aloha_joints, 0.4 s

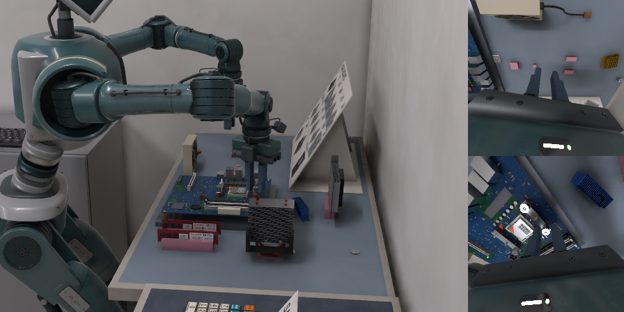R joints 99 35 -111 101 -85 73 -164, 458 -140 63, 0 0 -100, 74 -68 0, 21. L joints 97 45 -97 105 94 -87 -150, 454 189 125, 1 0 -100, 49 87 1, 21. Torso joints 344. Base. Camera 101 -1721 708, 18 93 -33, 98 -19 0
[1.698, 0.788, -1.687, 1.825, 1.644, -1.523, -2.620, 0.19, 1.736, 0.604, -1.937, 1.757, -1.485, 1.280, -2.856, 0.19, 0.344, 0.000, 0.000, 0.000]

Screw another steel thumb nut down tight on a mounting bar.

[1.697, 0.788, -1.687, 1.825, 1.644, -1.523, -2.620, 0.19, 1.736, 0.604, -1.937, 1.757, -1.484, 1.280, -2.822, 0.07, 0.344, 0.000, 0.000, 0.000]
